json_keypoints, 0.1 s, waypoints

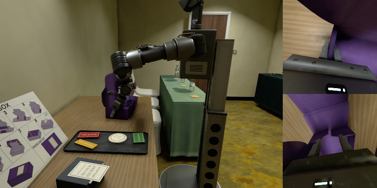R 536 -84 904, 1 7 -100, -100 -2 -1, 56. L 560 153 847, 45 8 -89, 2 -100 -8, 13. Base. Camera 146 1204 1299, 19 -95 -26, -98 -20 1
{"right": {"points": [534.9, -92.8, 1023.2, 574.1, -83.4, 903.9, 497.6, -84.6, 903.2]}, "left": {"points": [505.8, 144.0, 953.7, 560.1, 136.7, 845.6, 559.5, 169.9, 848.2]}, "base": [0.0, 0.0, 0.000]}

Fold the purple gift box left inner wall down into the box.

{"right": {"points": [536.2, -92.5, 1017.0, 574.6, -84.1, 897.3, 497.4, -84.5, 897.3]}, "left": {"points": [504.5, 148.1, 938.1, 562.8, 135.0, 831.5, 561.8, 181.0, 835.3]}, "base": [0.1, 0.0, 0.000]}
